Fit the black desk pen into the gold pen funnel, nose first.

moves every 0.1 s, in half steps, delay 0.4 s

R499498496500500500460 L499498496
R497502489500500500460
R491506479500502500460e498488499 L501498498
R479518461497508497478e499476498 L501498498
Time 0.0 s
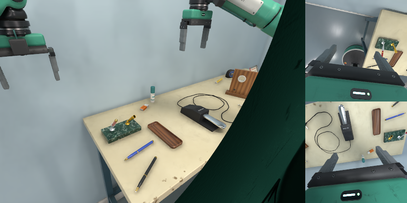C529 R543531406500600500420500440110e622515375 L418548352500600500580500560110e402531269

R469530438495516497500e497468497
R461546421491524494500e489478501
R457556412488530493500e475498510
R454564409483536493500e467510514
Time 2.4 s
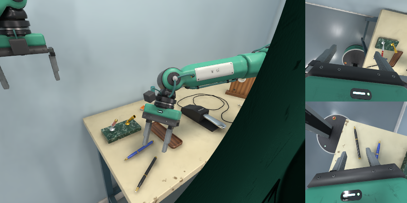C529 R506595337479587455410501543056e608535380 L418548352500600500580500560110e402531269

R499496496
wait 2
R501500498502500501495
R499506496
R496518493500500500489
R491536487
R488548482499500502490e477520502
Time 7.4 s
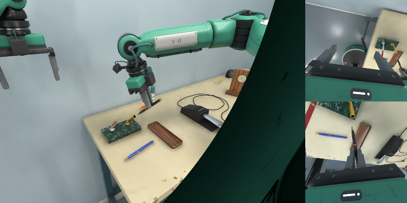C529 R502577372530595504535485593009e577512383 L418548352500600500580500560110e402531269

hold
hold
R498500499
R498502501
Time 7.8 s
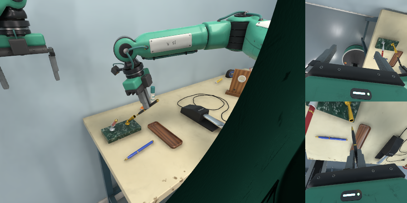C529 R500579373531595503536485592009e575512383 L418548352500600500580500560110e402531269

R495508503500498500500
R490512506
R488512507501498502500
R490510508
R490512506
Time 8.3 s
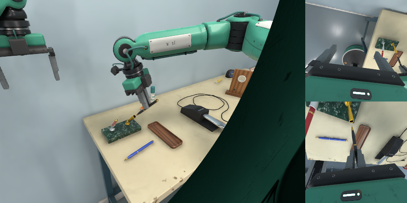C529 R500579373531595503536485592009e574513383 L418548352500600500580500560110e402531269

R488512505
R488512505
R488512505
R488514505
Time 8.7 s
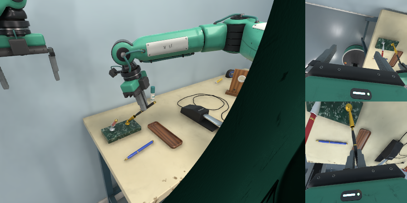C529 R497582375530595504535485593009e573514383 L418548352500600500580500560110e402531269

R488512505
R489510503
R491510504
R491508502
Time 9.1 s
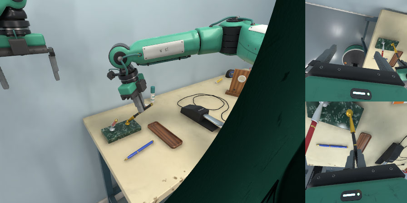C529 R495585377530595504535485593009e570516382 L418548352500600500580500560110e402531269

R494506500
R496502501
R498500499
hold
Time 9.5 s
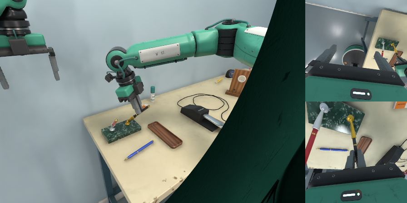C529 R492588378530595504535485593009e567518382 L418548352500600500580500560110e402531269

hold
R500500500500500500521
hold
hold
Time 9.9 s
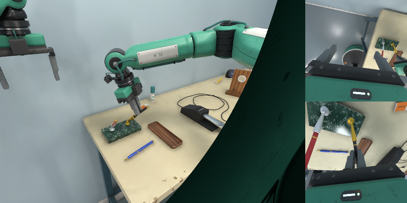C529 R491589379530595504535485593009e566518382 L418548352500600500580500560110e402531269

R501498498
R501492496
R499486496
R495472497
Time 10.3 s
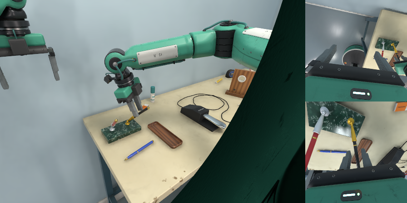C529 R491589379530595504535485593030e566518382 L418548352500600500580500560110e402531269

R490456497
R486444496
R485434494e483468493
R487430494500500500540e488462493
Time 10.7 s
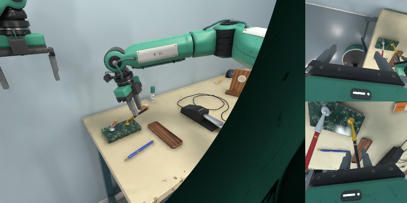C529 R491588379530595504535485593030e566518382 L418548352500600500580500560110e402531269

R490436497e484464491
R492452498e486462490
R495468497e488468491
R499482498e493480494
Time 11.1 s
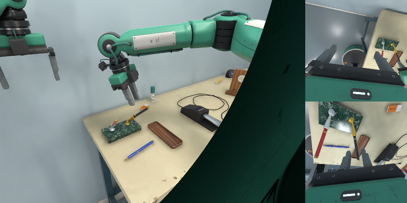C529 R487575378530595504535485593030e564512381 L418548352500600500580500560110e402531269

Re492496498
hold
hold
R501498498
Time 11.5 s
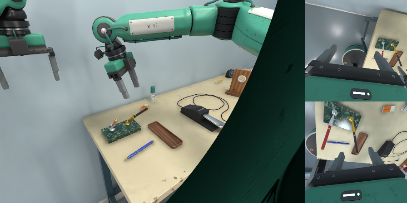C529 R486566378530595504535485593070e562504379 L418548352500600500580500560110e402531269

hold
hold
hold
hold
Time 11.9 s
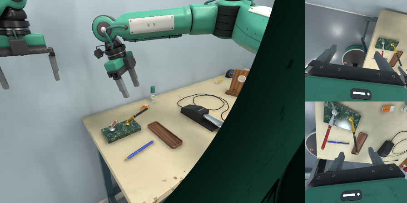C529 R486565378530595504535485592070e562503379 L418548352500600500580500560110e402531269

hold
hold
hold
hold
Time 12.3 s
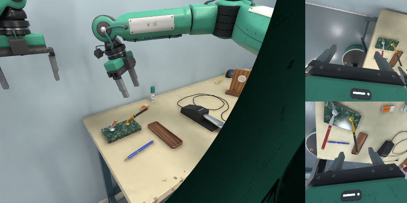C529 R485565378530595504535485592070e562503379 L418548352500600500580500560110e402531269

hold
hold
hold
hold
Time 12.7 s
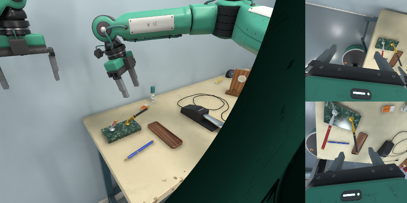C529 R485565378530595504535485592070e562503379 L418548352500600500580500560110e402531269

done
